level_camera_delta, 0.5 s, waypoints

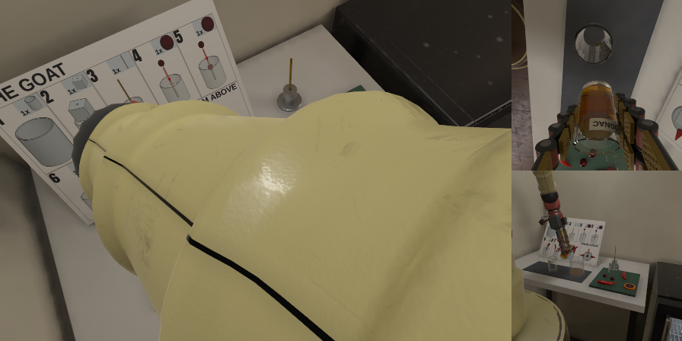R -60 487 168, 22 96 18, -66 1 75, 45. Camera 610, -6 91 41, 100 7 0

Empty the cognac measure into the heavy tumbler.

R506506506474501530493
